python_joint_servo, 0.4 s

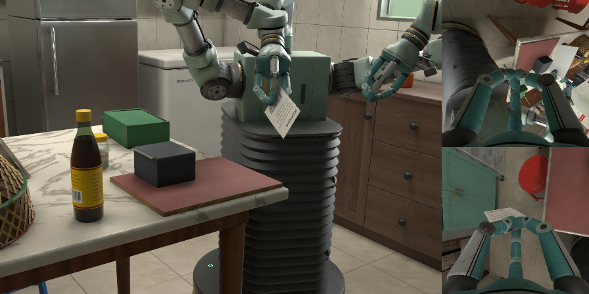R joints 147 29 -116 130 -123 92 79, 471 -152 222, 71 -16 -69, -68 11 -73, 0, tips 0 -6 147, 5 3 145, -8 6 145. L joints 116 43 -88 97 -75 89 2, 465 97 230, 0 -60 -80, 87 -40 30, 0, tips 0 7 146, 7 -4 147, -7 -4 147. Torso joints 137. Base. Camera 1652 -496 453, -94 18 -27, 18 98 2
right.servo_j([2.559, 0.510, -2.027, 2.275, -2.139, 1.614, 1.372])
right.gripper.move(0.000)
right.move_thumb(0.000, -0.006, 0.147)
right.move_index(0.005, 0.003, 0.145)
right.move_middle(-0.008, 0.006, 0.145)
left.servo_j([2.033, 0.758, -1.542, 1.699, -1.305, 1.560, 0.030])
left.gripper.move(0.000)
left.move_thumb(0.000, 0.007, 0.146)
left.move_index(0.007, -0.004, 0.147)
left.move_middle(-0.007, -0.004, 0.147)
torso.move(0.137)
base.move(0.000, 0.000, 0.000)

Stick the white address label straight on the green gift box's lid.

right.servo_j([2.582, 0.316, -2.090, 2.220, -2.122, 1.631, 1.154])
right.move_thumb(0.000, 0.004, 0.142)
right.move_index(-0.005, -0.003, 0.140)
right.move_middle(0.001, 0.000, 0.140)
left.move_thumb(0.000, 0.003, 0.145)
left.move_index(0.002, -0.001, 0.144)
left.move_middle(-0.002, -0.002, 0.144)
